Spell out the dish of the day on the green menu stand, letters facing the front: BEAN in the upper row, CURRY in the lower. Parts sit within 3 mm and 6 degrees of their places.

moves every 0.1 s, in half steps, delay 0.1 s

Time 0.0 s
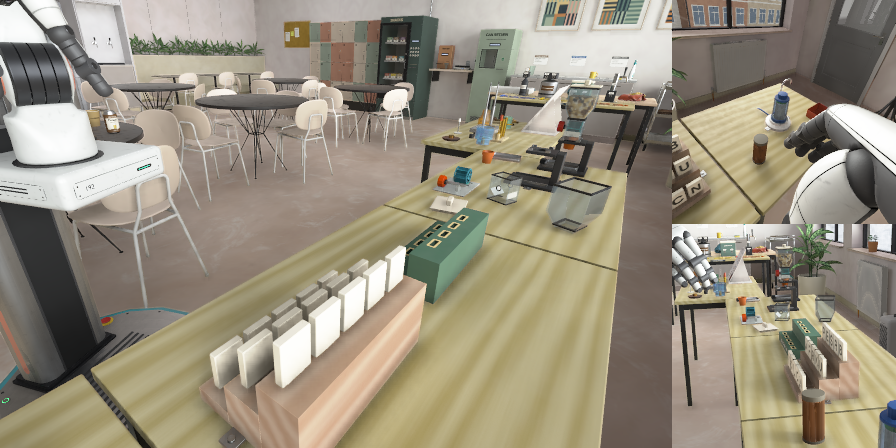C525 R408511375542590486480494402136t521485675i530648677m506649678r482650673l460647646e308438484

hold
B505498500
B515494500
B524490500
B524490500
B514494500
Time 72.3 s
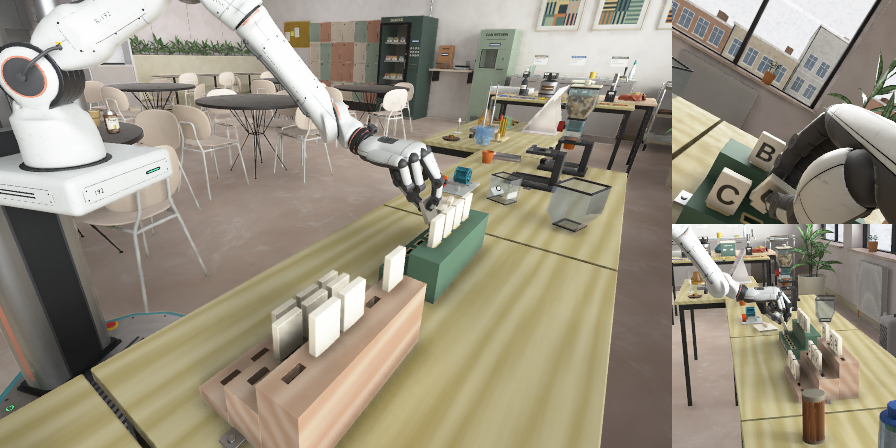C525 R554575442546586479566451443006t522551676i533580677m510578677r485561579l469559573e426466458

R490516499495490495500t500526490i499490496
R488524498495490495500
R494520499499494496500
R496514499
R494508499
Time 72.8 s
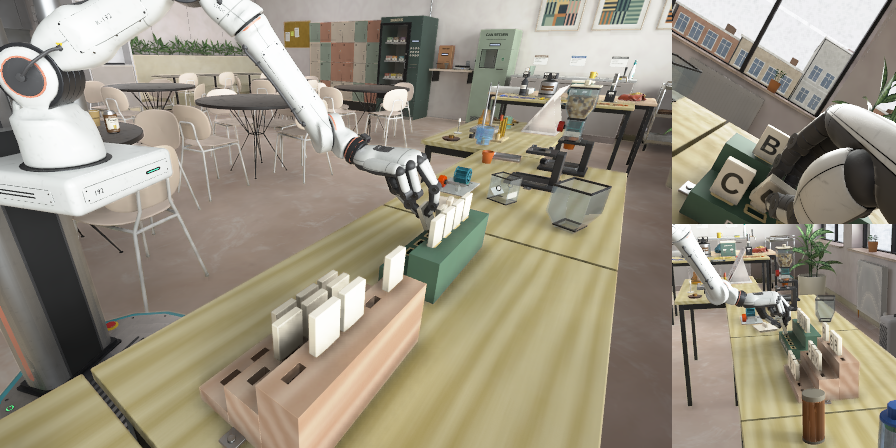C525 R553580442550584479568448449006t522551676i533579677m510578677r485561579l469559573e427467457

R494504499500500502500
R494500497501500506500
R501498494504498515500
R512496490509498525500i498491497m498485492
R520498489508498529500
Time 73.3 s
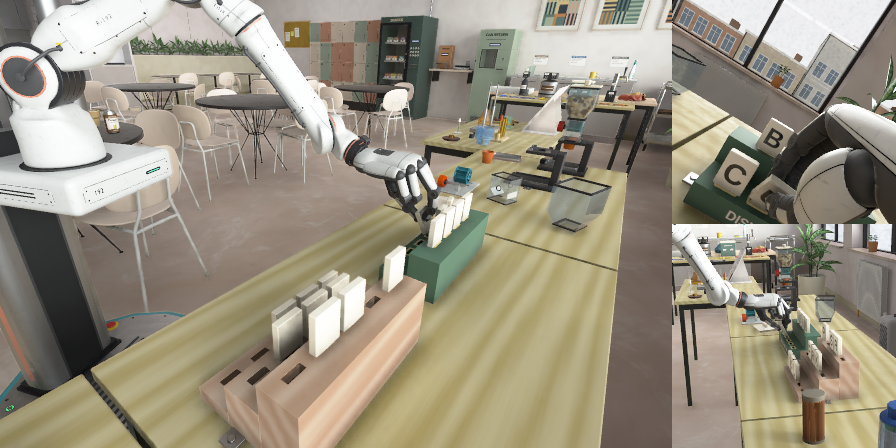C525 R553582441545587481571452448006t522551676i533579677m510578677r485561579l469559573e427467456

R521500491505498525500
R519506495498498512500
R515512496490498499500
R508510497489500492500
R504504499
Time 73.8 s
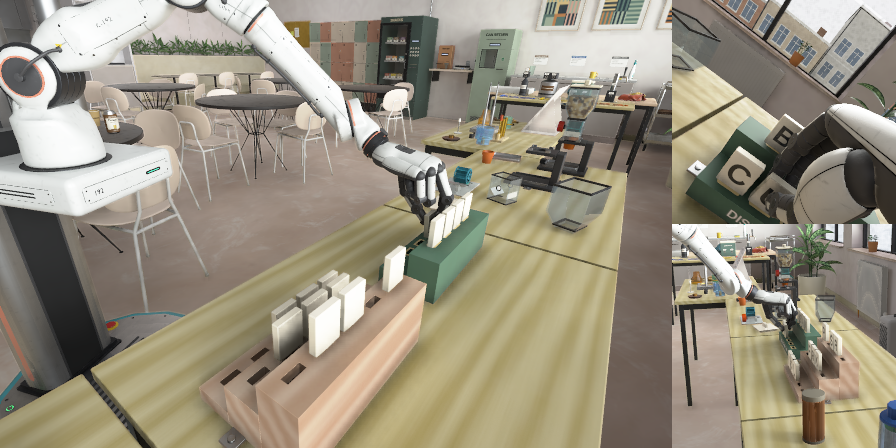C525 R557583440530594483579466448006t522552676i533580678m510578677r485561579l469559573e429470455

R502502498499500496500
Rt500524492m497483491
hold
R501502496499500496500t500512496i499494498m499491496
R499502496497500495500t501500500i501500500m502500500l500500501
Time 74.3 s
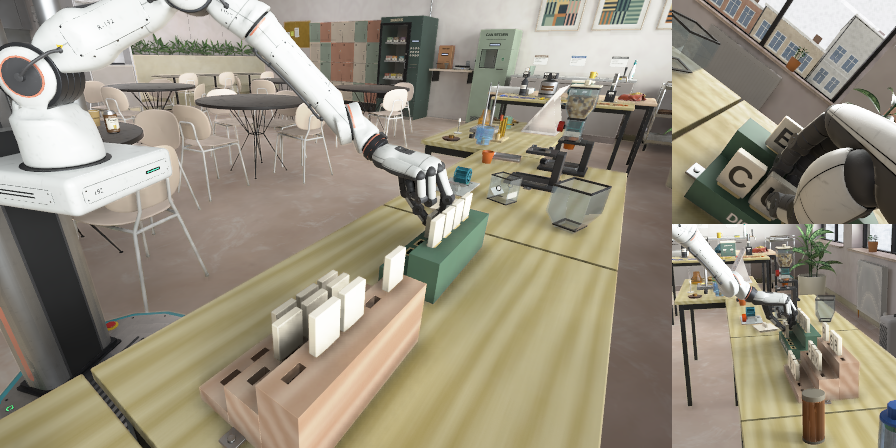C525 R558584440532593480578462450007t522552676i533582678m508579678r485561579l469559573e429471455

R498500498495500493500t501499500i500501500m502501500l500500501
R498500498495500491500t500499500i500502500m501501500l501500500
R498498500497500492500t500499499m500502499l501500500
R498498500497500493500t500499499i500502499m500502499
R496498499495500493500t500491500i500508499m500511499r500498505l501498503
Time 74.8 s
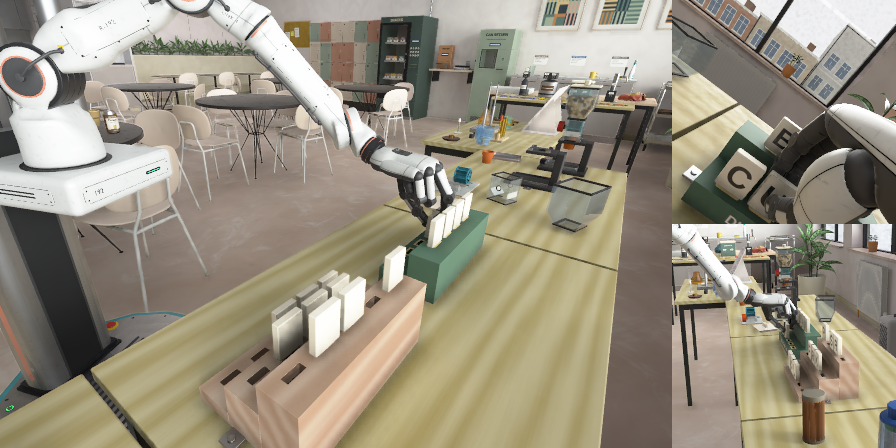C525 R558584440536590478576457451013t522549676i534584678m510582678r485561579l469559573e430472456

R496496499t499484501i500513500m500515500l500499505
R496486501499500496500t499487501m499512500r500498510l501496505
R494466501t499495500i500505500m499505500l501498507
R488452502t500501500r500501505l501499506
R477444503r500500503
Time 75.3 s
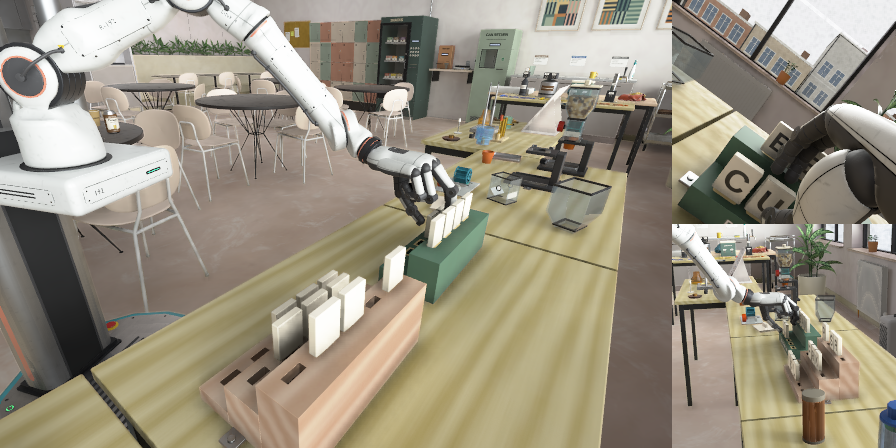C525 R558582440540588476574453452041t521534676i534597678m509597678r486558588l469556579e429470457

R465450489l501500502
R455460463498502500500r500499502
R448476436r500499502
R445486419498502500500
R440490411498502498500
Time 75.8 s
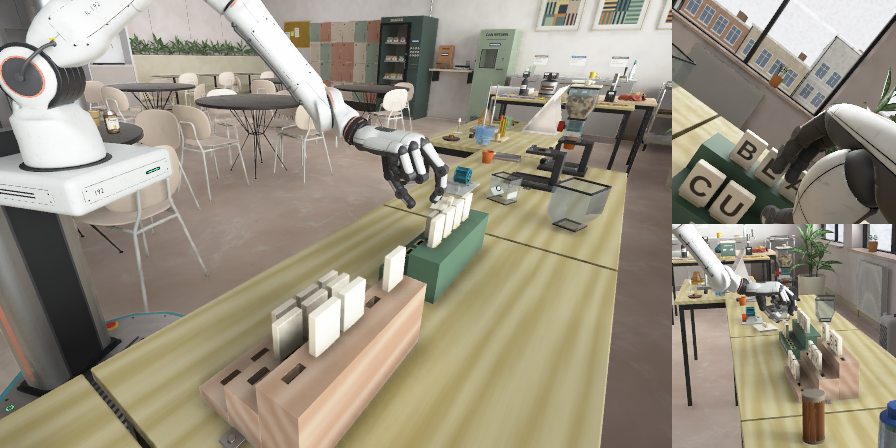C525 R548569433541588474573452452040t521536676i534597678m509597678r486558593l470555584e421458453

R440492411498502498500
R442492411498502498500
R442492411498504498500
R442492411
R442494411500504500500
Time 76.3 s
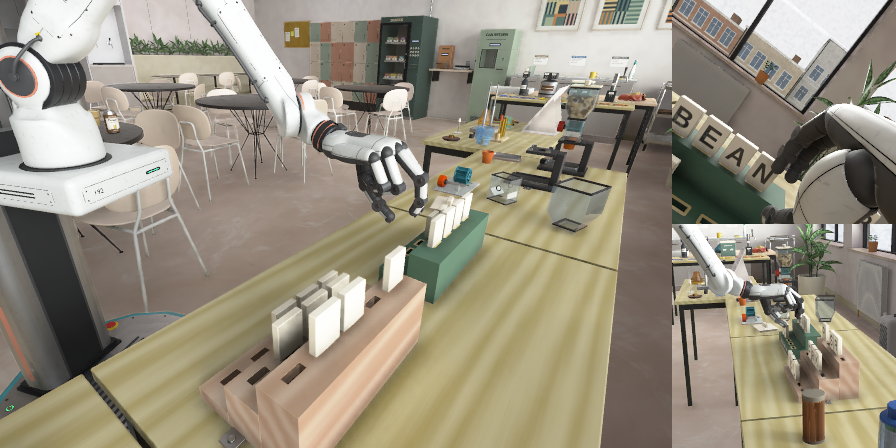C525 R533567409543586472571449452040t521536676i534597678m509597678r486557594l470555584e413449442

R442494409500504502500
R442492411500504502500
R444492413500504502500
R444490413501504504500
R444490411
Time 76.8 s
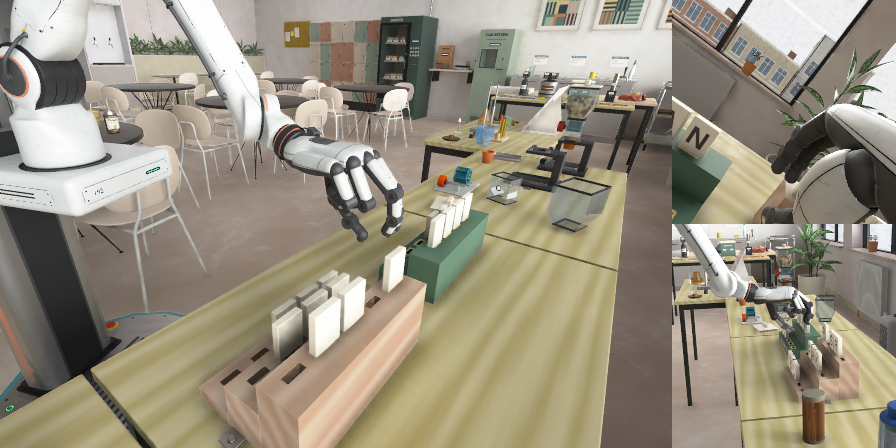C525 R517566385541586471570450450040t521536676i534597678m509597678r486557594l470555584e405444431

R444492411501502504500
R442494411
R444494413502502502500
R447500420502502502500
R457508433
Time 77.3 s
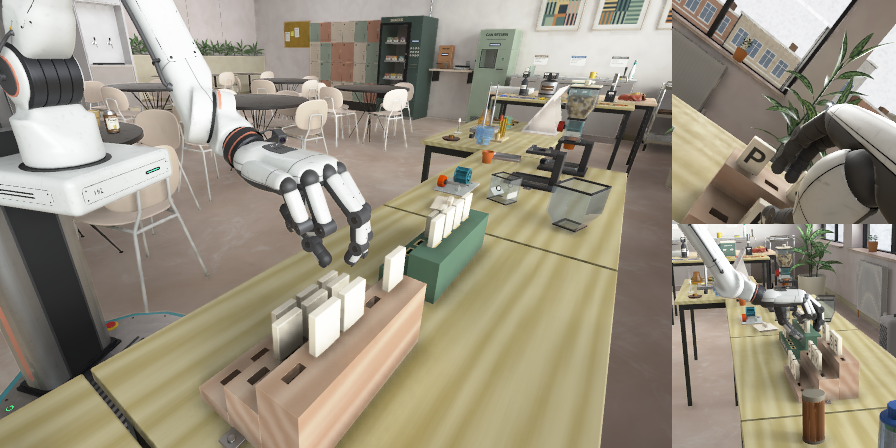C525 R503564363538588472571453448040t521536676i534597678m509597678r486557594l470555584e396441421

R468516453500502500500
R483522475
R493520491
R498510500
hold
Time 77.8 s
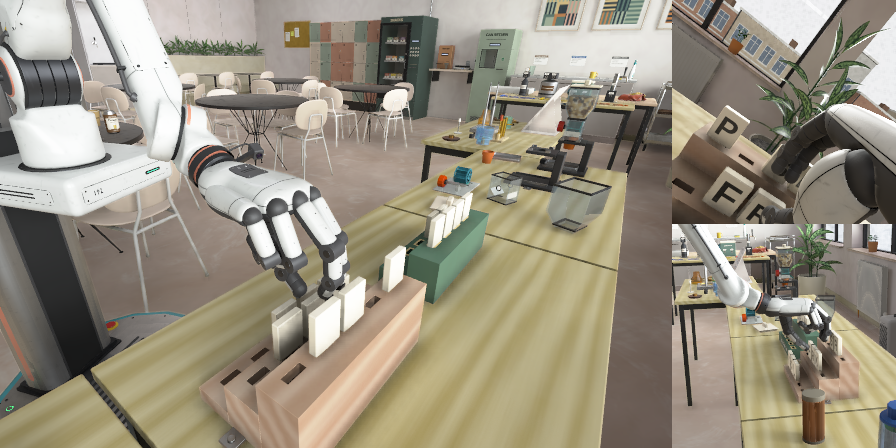C525 R495569349537589473571454447040t521536676i534597678m509597678r486557594l470555584e396443414

hold
hold
R498510500t500504500i500496500m500496500
R498524500
R498528500t500504500i500496500m500496500
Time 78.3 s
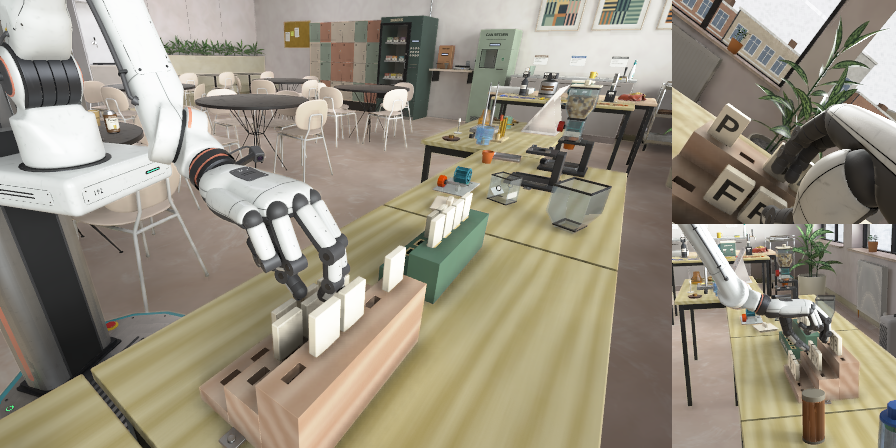C525 R495570349537589473571454447038t521537676i534596678m509596678r486557594l470555584e397444414

R498520500t500503500i500496500m500496500
R498512502t500503500i500496500m500496500
R498506502t500503500i500496500m500495500
R500502500t500503500i500496500m500495500
R500498498t500503500i500496500m500495500
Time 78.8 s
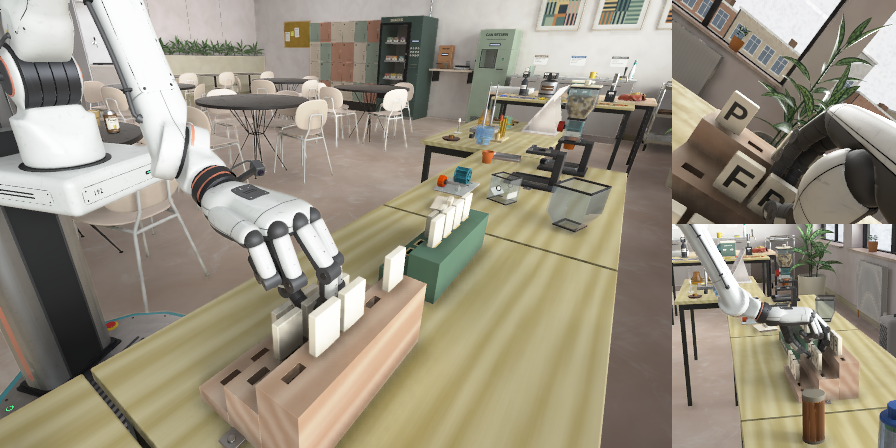C525 R495576349537589473571454447027t522542676i534590678m509590678r486557594l470555584e400447412

Rt500503500i500496500m500495500
R500496500t500503500i500496500m500495500
Rt499503500i500496500m500495500
R500498500t499504500i500496500m500495500
Rt500499500i500496500m500499500
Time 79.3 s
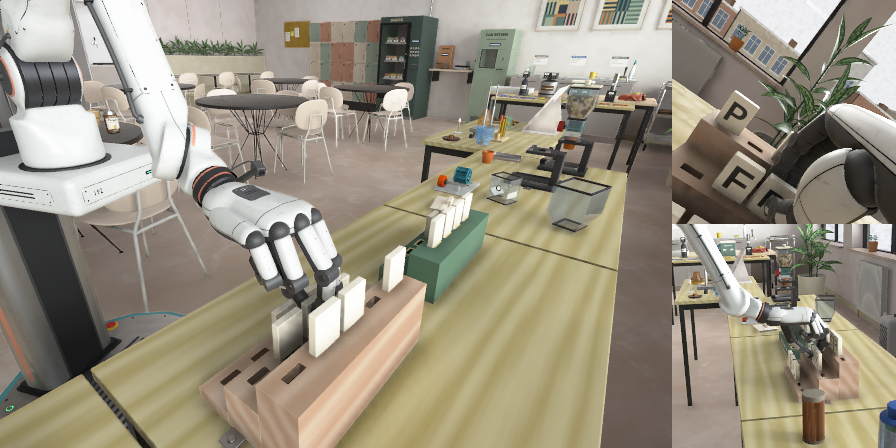C525 R495576349537589473571454447014t522547676i534583678m509581678r486557594l470555584e400447412

Rt500501500i499500500m500499499
Rt501511497i499496498m499494497r500500498l500501499
Rt502523493i498492497m499489495r500500496l501500496
Rt503528490i498487495m499487494r500500496l501501496
Rm499487494r500500496l501501496
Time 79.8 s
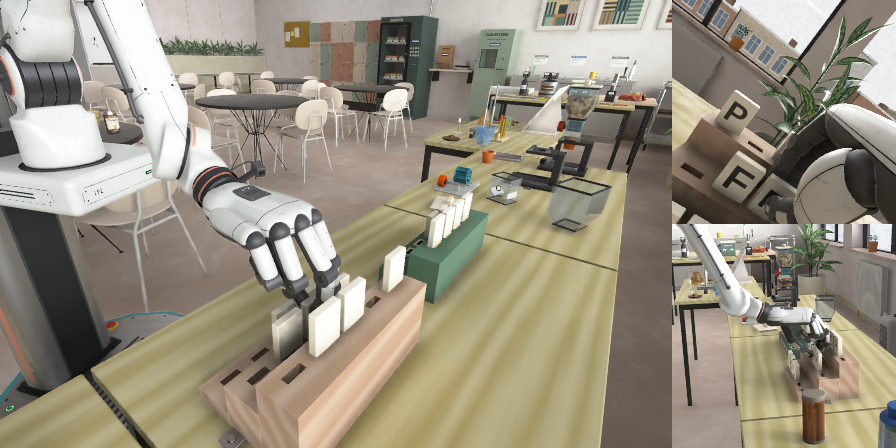C525 R495576349537589473571454447010t521549676i533580677m509579678r486557592l470556583e400447411

R500494500t503527490m499486494r500500496l501501496
R500476500r500501496
R496452501r500501496l500501497
R484430510r500501496l500501497
R475420521
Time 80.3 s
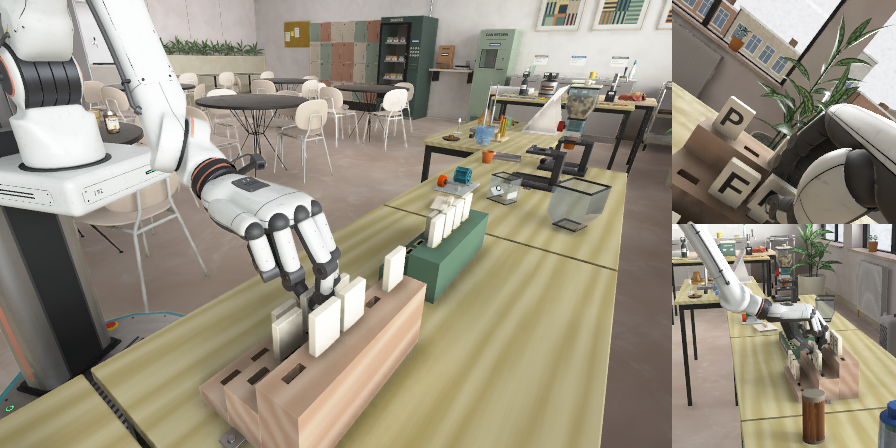C525 R495571349537589473571454447007t522550676i534579677m509578677r486558585l470557577e397444413

R479428535500500498500t503527490i497488496r500501497l500501497
R493442550501500496500
R518466569501500496500r499502498l500501498
R539486582499500496500
R554504590499500494500
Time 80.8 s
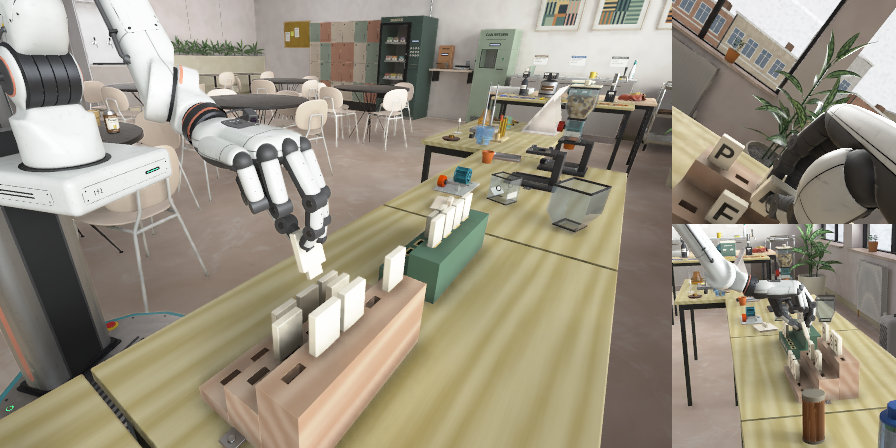C525 R493555360539588473570452447006t521550676i533578677m509577677r486559581l469559573e386434425

R560514591501500494500i498489496r500502499
R563516586501500494500
R565518586501498494500
R563518586503498494500
R563516586505500495500
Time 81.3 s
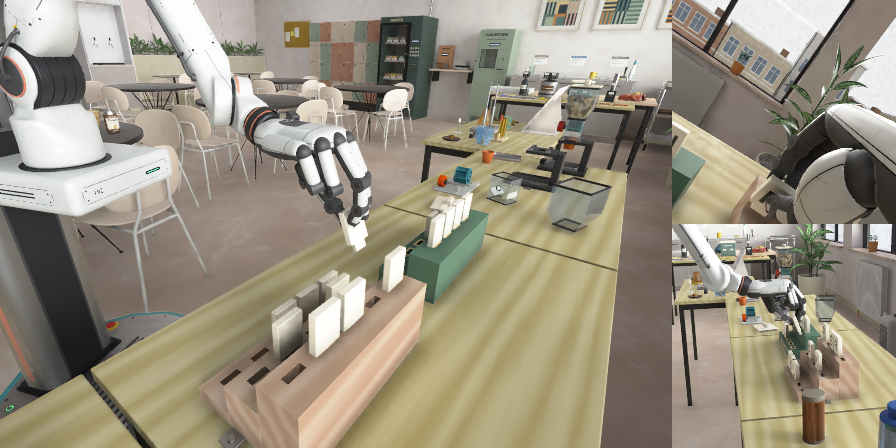C525 R510558384544586472567448447006t521550676i533578677m509577677r486561580l469559572e397438433

R565516586505500497500
R565518586505498497500
R563516584504498499500
R563516584506498499500
R563518584
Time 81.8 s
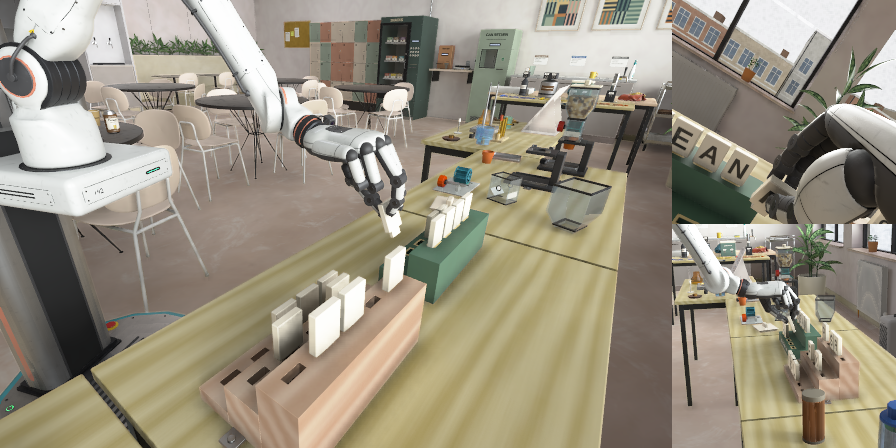C525 R527563406546585475566449445006t521550676i533578677m509577677r486561580l469559572e409446442

R561522581504500501500
R554524574
R546526561502498498500
R527530538
R510528516
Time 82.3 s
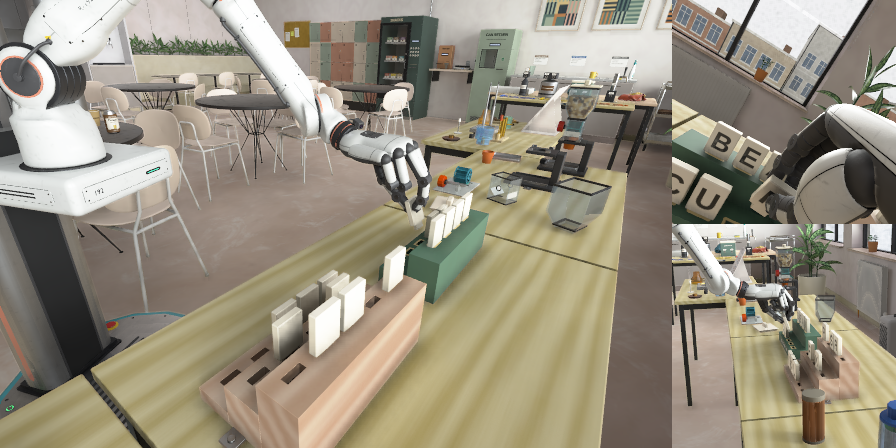C525 R543570428545587478566451443006t521550676i533578677m509577677r486561580l469559572e420457452

R502516502
hold
hold
Rt502528490
hold
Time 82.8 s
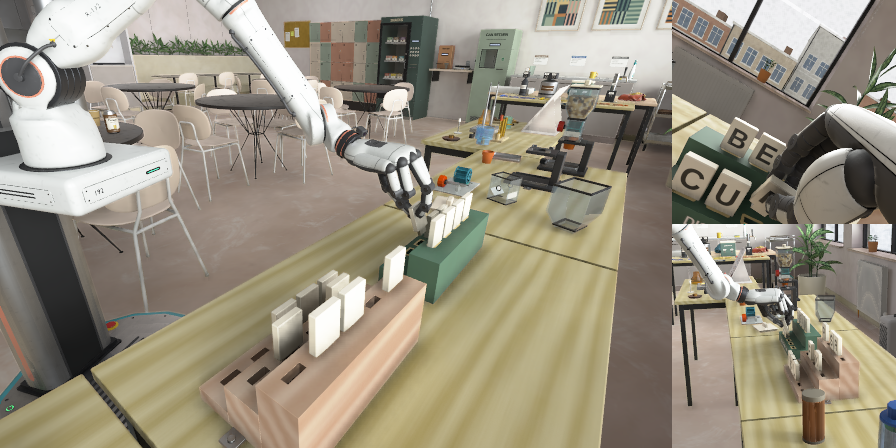C525 R547575432546586479566451443006t521550676i533578677m509577677r486561580l469559572e423460453

hold
R496498497
R497498495
hold
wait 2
R492510499497496492500
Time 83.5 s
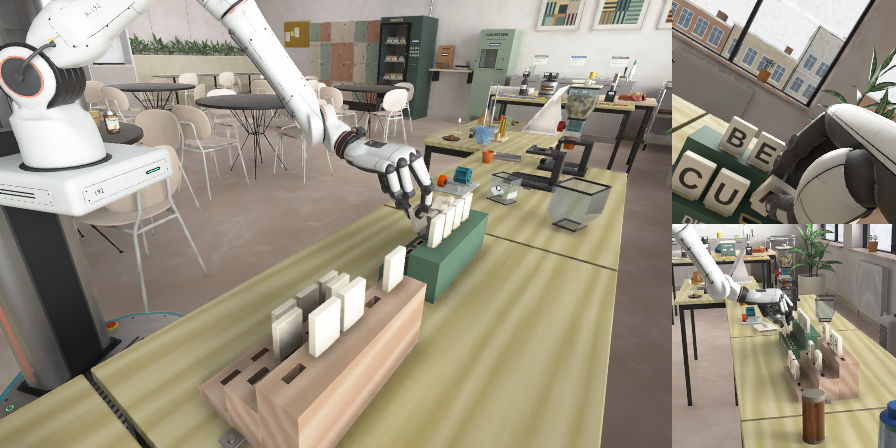C525 R546575431546586479566451443006t521550676i533578677m509577677r486561580l469559572e423460452

R488522500494492485500
R490526501496494487500
R496520501
R496512499
R494506499
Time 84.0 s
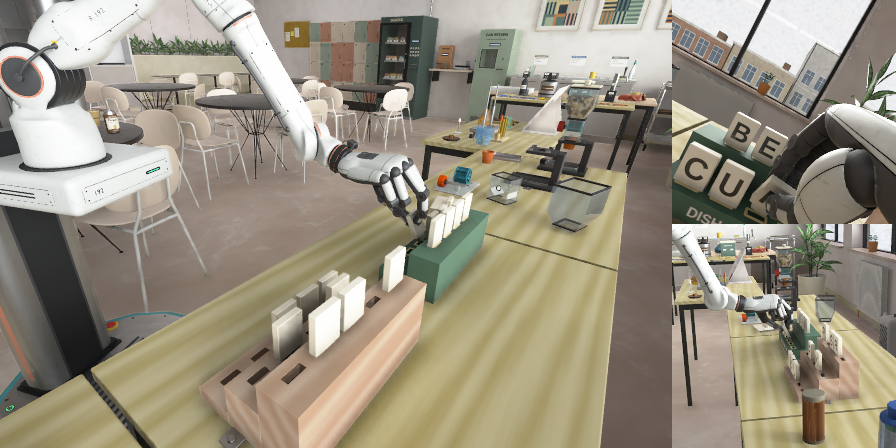C525 R545580431554582478564444447006t521550676i533578677m509577677r486561580l469559572e425464453

R494502497501500504500
R497500495503500510500
R507496491507498521500
R516496490510498530500
R521498491508498527500
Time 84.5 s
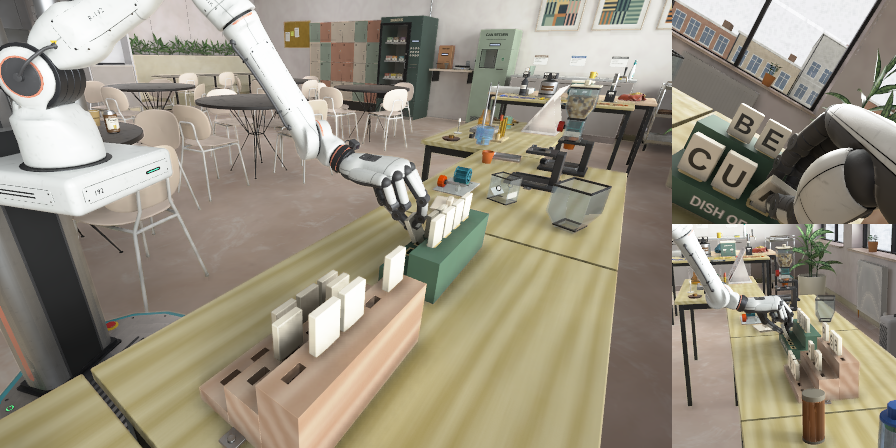C525 R546582431546586481569451446006t522550676i533578677m509577677r486561580l469559572e425463451

R521502493503498521500
R519508495497498510500
R512510498490500501500
R506506499
Rt501526490
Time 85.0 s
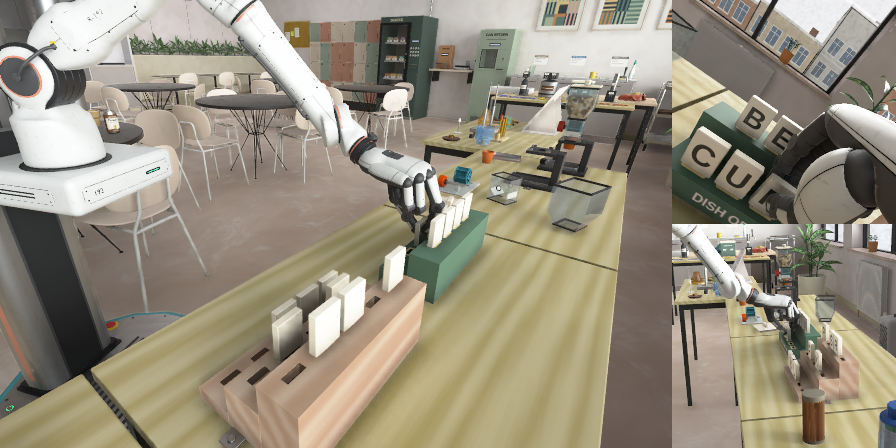C525 R550584430532593482576463447007t521551676i533580678m509578678r486561580l469559572e426465450

R501502496499500496500
hold
hold
R501500496499500496500t501519494i498490496m499489495
R499498496497500493500t500507498i499496499m500496498
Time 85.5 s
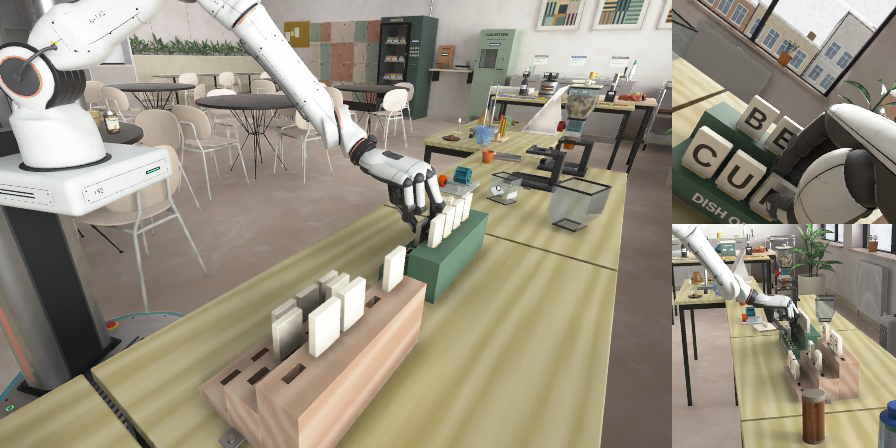C525 R550584430533592480576462447007t521552676i533580678m509579678r486561580l469559572e427466451

R498498498495500493500t500499500i500501500m500501500
R498500498495500493500t500499500i500501500m500501500
R498500498495500493500t500499500i500502500m500501500
R496498497497500493500t500499500i500502500m500502500
R496496499497500493500t500495500i500506499m500507499r500499502l500499502
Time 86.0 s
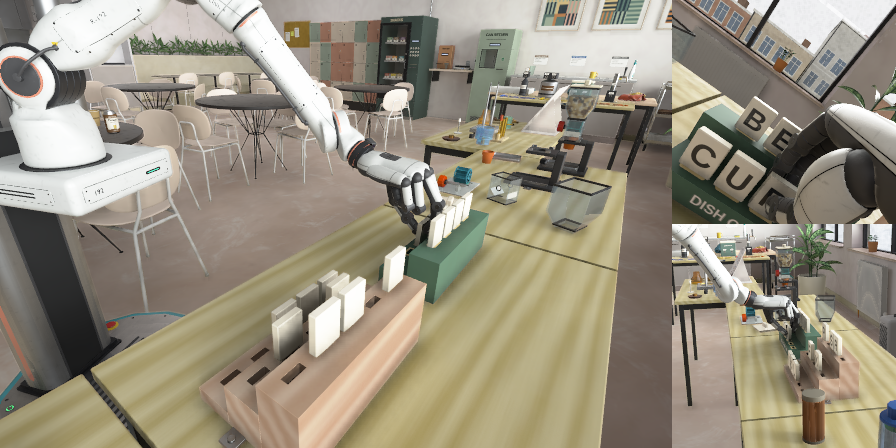C525 R551584429537590477574457448012t521549676i533583679m509581679r486561580l469559572e427467451

R498492500497500493500t500488500i500512499m500514499r500500505
R496476501t500485500i500512500m500514499r500497508l500499506
R492458501t500491500r500498504l502496506
R484440500t500499500m500503500r500496506l501498507
R475434494500502500500r500497505l501499506
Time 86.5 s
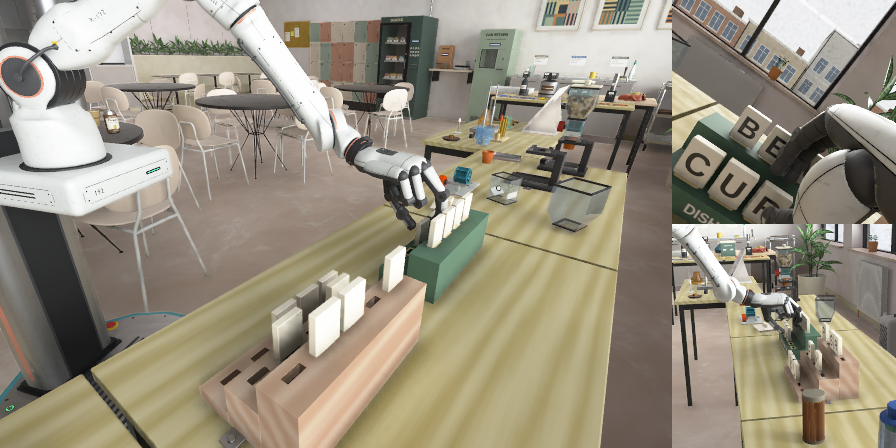C525 R550579429540588476572453449042t521534676i533596678m509597678r486559587l469556578e425464452

R464438471
R456450443498500500500r500500502l501500502
R453464419498500498500r500501502
R452474408498502498500l500500501
R451482404498502498500
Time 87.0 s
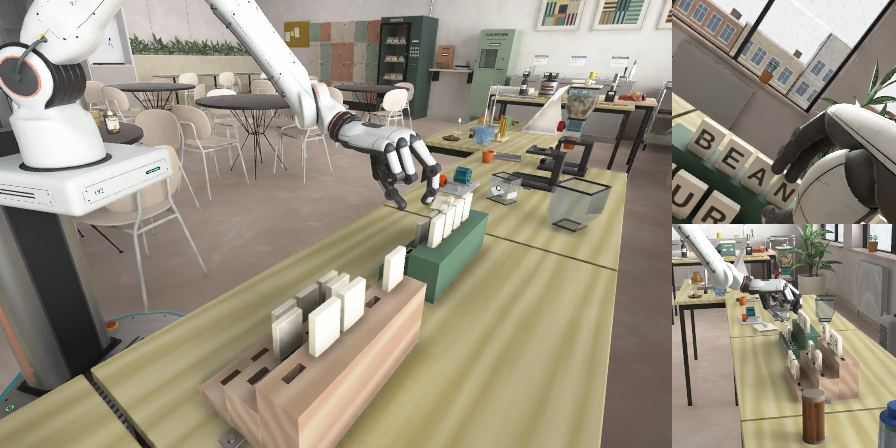C525 R540564419541587474571451450040t521536676i533597678m509598678r486556593l470555584e415451447

R451486402498502498500
R453486402498502498500
R455486403496502499500
R455486405
R453484402
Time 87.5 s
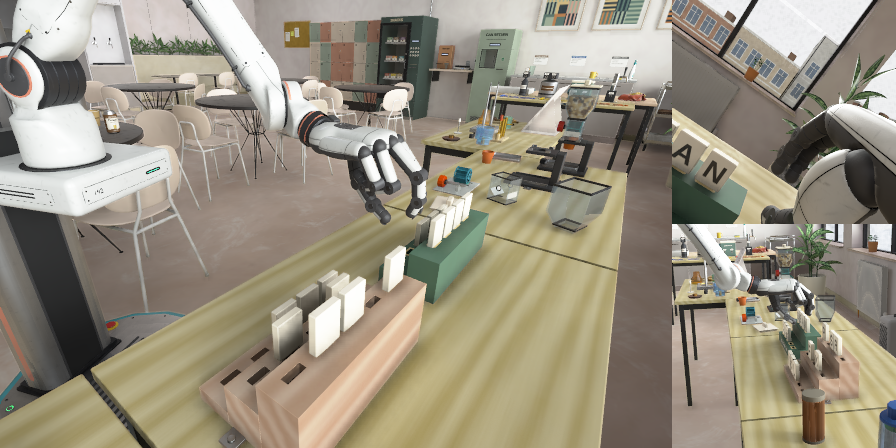C525 R528560392543586472570449450040t521536676i533597678m509598678r486557593l469555585e407445435

R453484402500504500500
R455484405500504502500
R455486405
R453484402502502502500
R453484404501502504500
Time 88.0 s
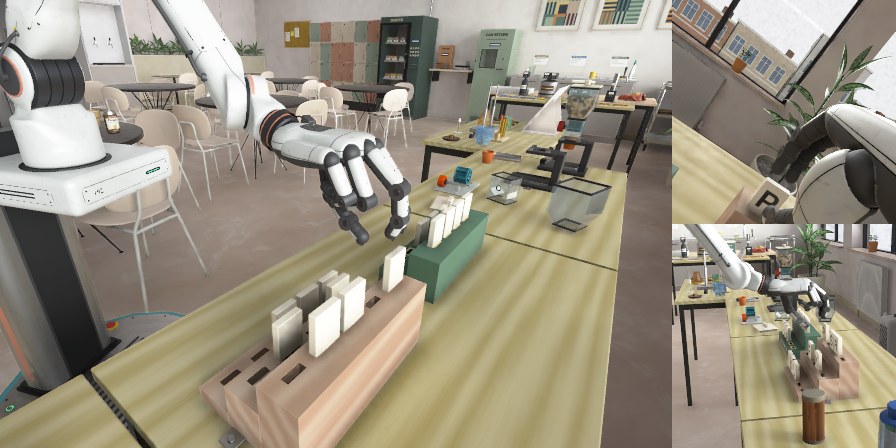C525 R516557366541586471570450449040t521536676i533597678m509598678r486557593l469555585e400442425

R455484405501502504500
R455486405
R457490407500502502500
R461498420
R469506435
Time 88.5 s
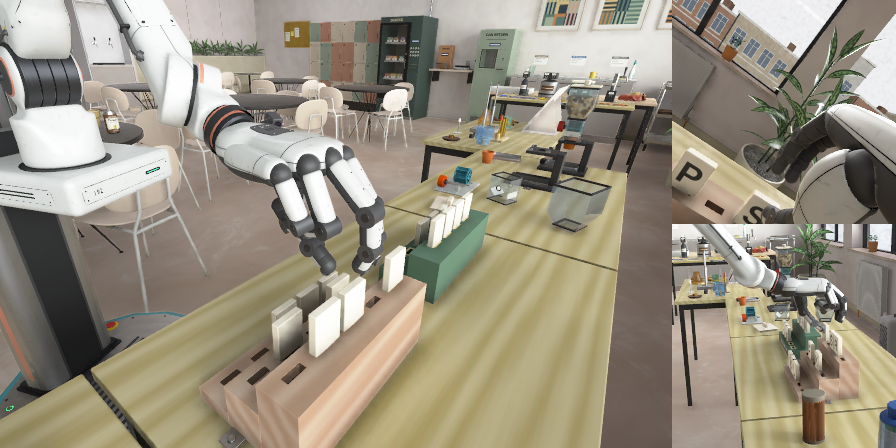C525 R504554339538588472571453448040t521536676i533597678m509598678r486557593l469555585e393441415

R479516463
R490520484
R496516497
R498504500500500500500
hold
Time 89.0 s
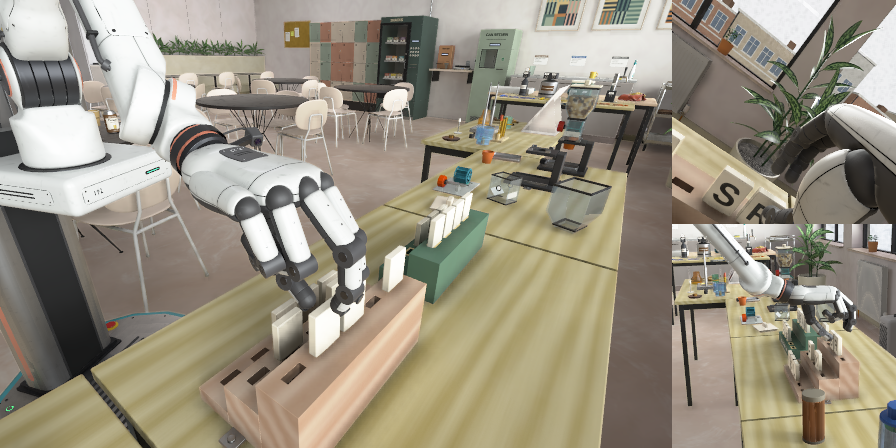C525 R499558330538588472571453447040t521536676i533597678m509598678r486557593l469555585e393444409

hold
hold
hold
R499498504
R499500506
hold
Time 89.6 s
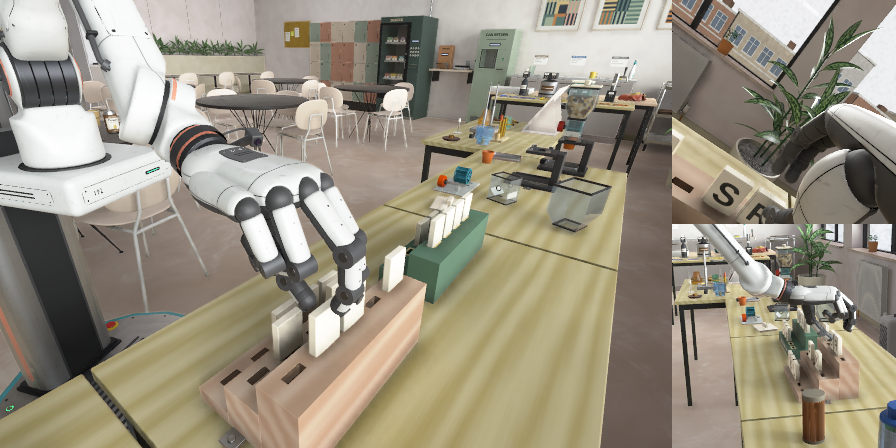C525 R499558330538588472571453447040t521536676i533597678m509598678r486557593l469555585e393444409

hold
hold
R498510500t500503501i500494500m500495500
R496522497
R496526499t500504500i500494500m500495500
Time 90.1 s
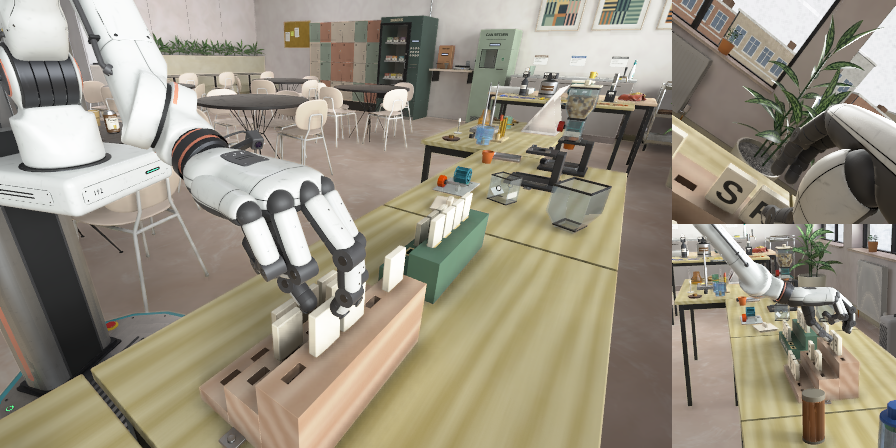C525 R499560330538588472571453447036t521537677i533594678m509595678r486557593l469555585e394444409

R496522499t500505500i500494500m500495500
R498512502t500505500i500494500m500495500
R500506500t500504500i500494500m500495500
Rt500505500i500494500m500495500
R500498500t500505500i500494500m500495500
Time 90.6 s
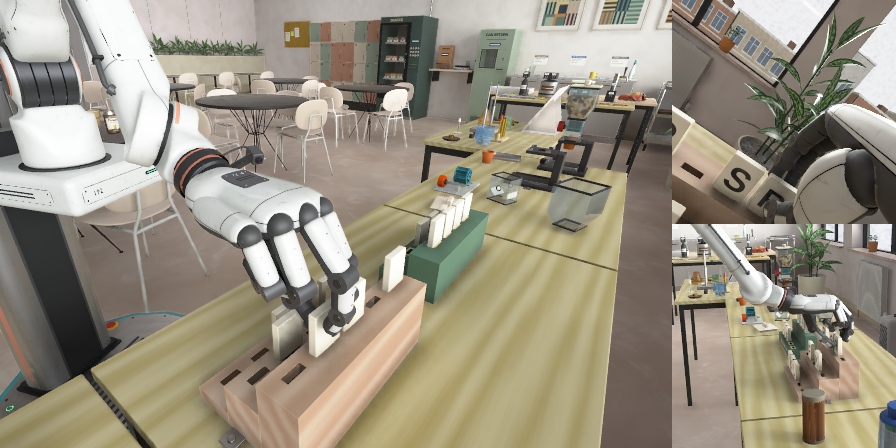C525 R499564329538588472571453447020t522544677i534584678m509587678r486557593l469555585e396447406

Rt500505500i500494500m500495500
R500498500t500501500i500498500m500495500
R502498500i500499499m500495500
Rt500508498i499494498m500498499
Rt501519494i498489496m499495496r500501497l501501497
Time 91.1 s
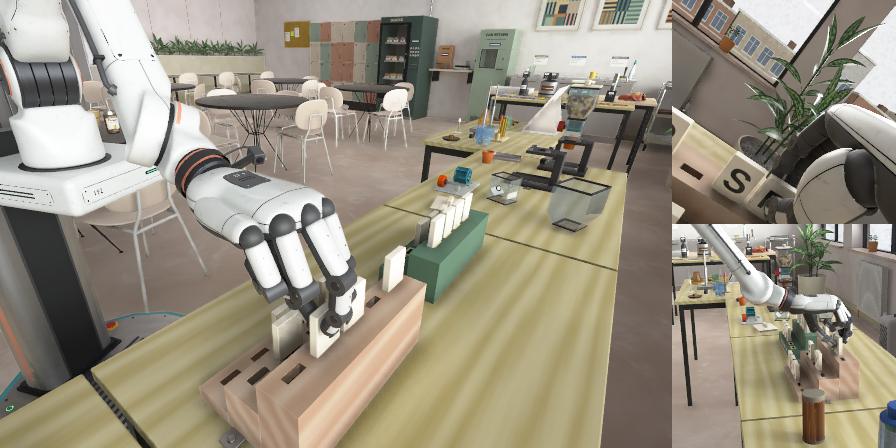C525 R499564329538588472571453447012t521546677i534580678m509580679r486557593l469555585e396447406

Rt503529490i497485495m499490494r500500496l501501496
Rt503531489i497485494m499489494r500500496
Rr500500496l501501496
Rt503529489r500500496
Ri496485494r500501496l500501497
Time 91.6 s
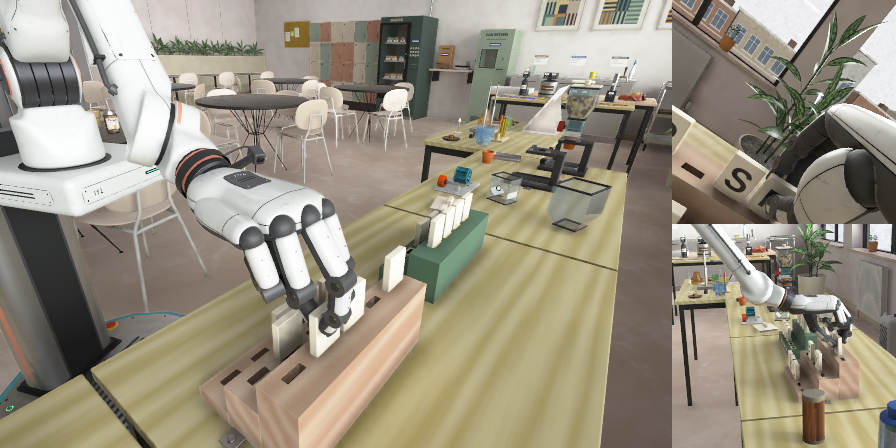C525 R499565330537589473571454447009t521549677i534578678m509580677r486557588l470557579e396447406

R500492498r500501496l500501497
R500476500
R498454502r499501496l500501497
R487432508
R477422517t504527490r499502498l500501497
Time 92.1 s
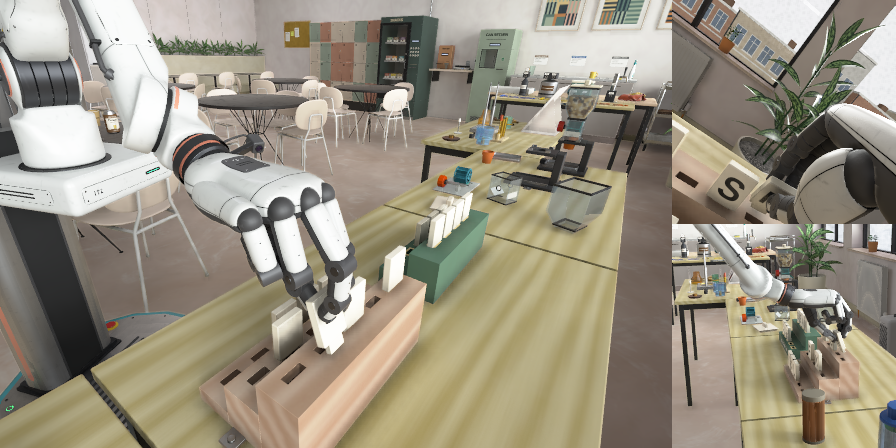C525 R499559330537588472571453447006t521551676i533577678m508579676r486558582l469559574e394445408

R475428531500500498500
R484444544501500496500r500502499
R503468563501500496500
R521488580499500496500
R534506590499500496500
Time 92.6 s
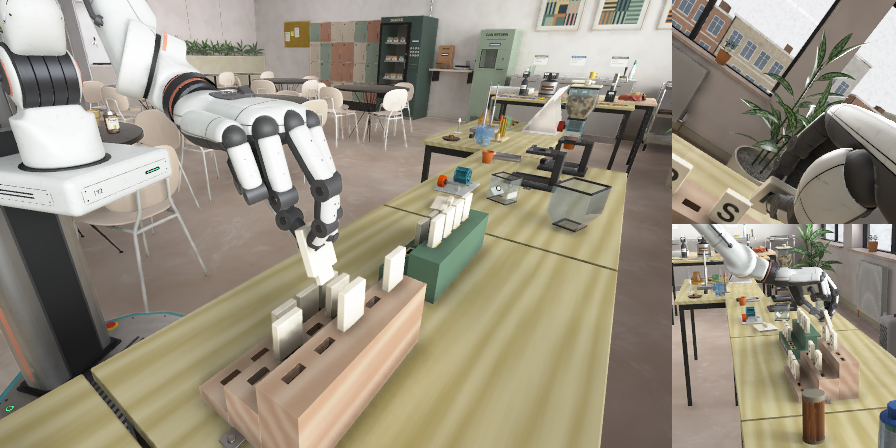C525 R497544342540587472569451447006t521550676i533577678m508579676r486560580l469560572e385435419

R539518592501500494500
R544526589501500494500
R544528589501500494500
R546530589503500494500
R546528587
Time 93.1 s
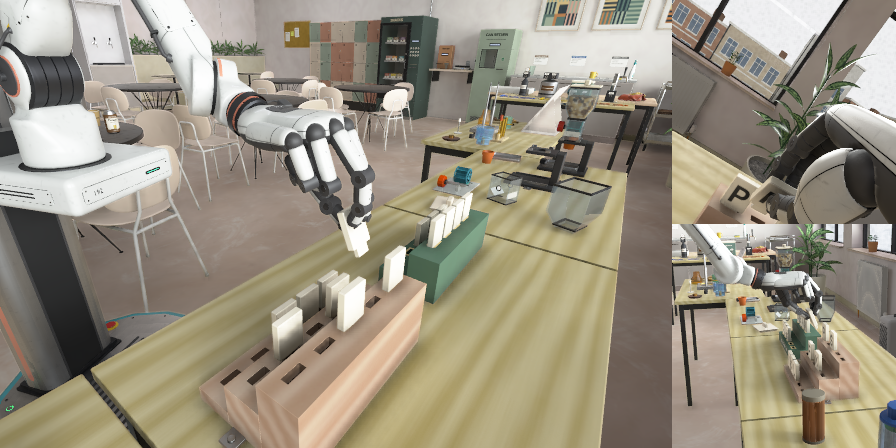C525 R509550366545585472566447447006t521550676i533577678m508579676r486560580l469560572e392436426

R546528587505498497500
R546526587505498497500
R544526585
R544526587504500499500
R546528587506498499500
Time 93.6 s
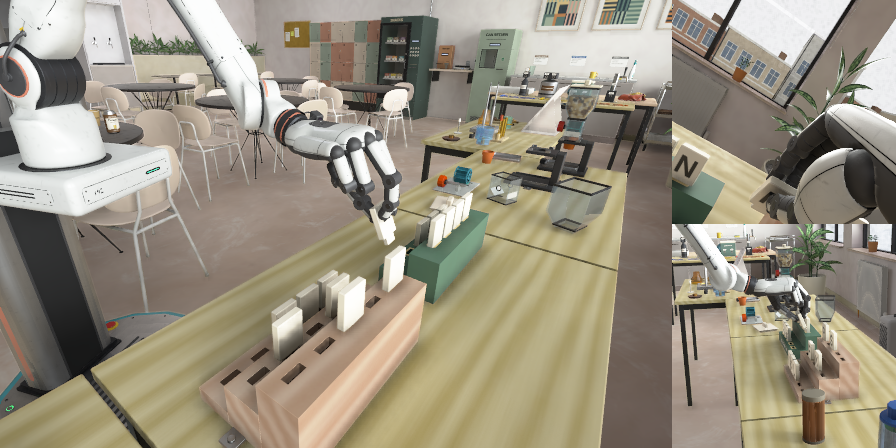C525 R521558388547585474565447445006t521550676i533577678m508579676r486560580l469560572e403441434

R546526585506498499500
R546528585
R543530583502500500500
R538534574502498500500
R530536559502498500500
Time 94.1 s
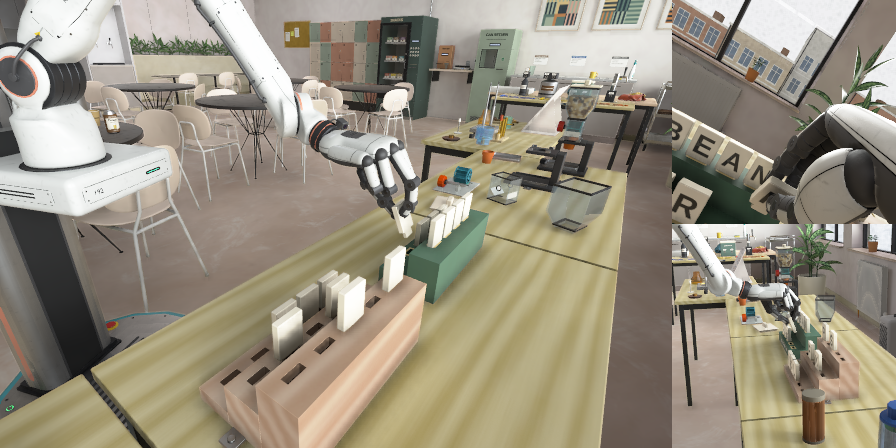C525 R535568414546586477565450443006t521550676i533577678m508579676r486560580l469560572e414449443

R517534535
R506528515
R499516504
hold
hold
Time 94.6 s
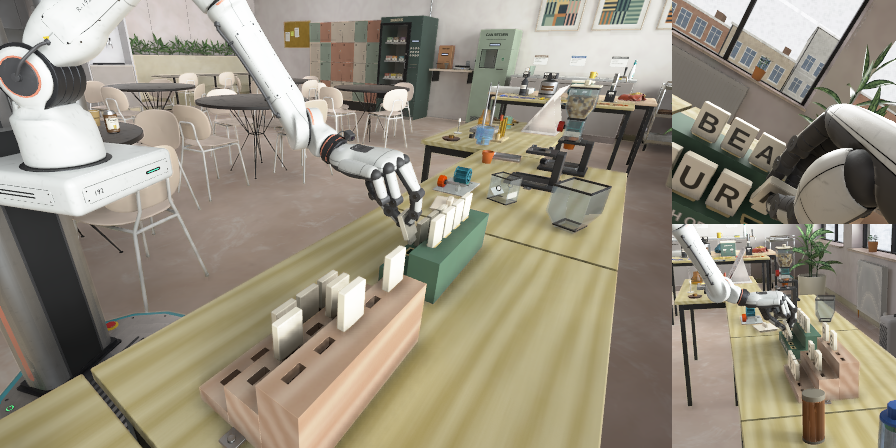C525 R539575421546586478566450443006t521550676i533577678m508579676r486560580l469560572e420456448

hold
R498498498
Rm500491496r499501499
R499498496
hold
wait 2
